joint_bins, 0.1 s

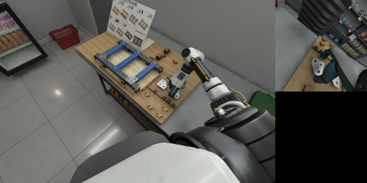R joints 10 45 81 80 -109 -109, 327 -428 55, -1 2 -100, -33 94 2, 69, tips 15 5 124, 24 88 126, 7 89 125, -10 41 66, -21 39 59. Torso joints 440. Base. Head -26 57. Camera 54 -36 709, 48 -23 -84, -44 -90 0

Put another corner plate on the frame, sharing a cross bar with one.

129 126 126 126 128 126 183 128 128 128 128 128 128 128 128 128 128 128 128 128 128 128 128 128 128 128 128 128
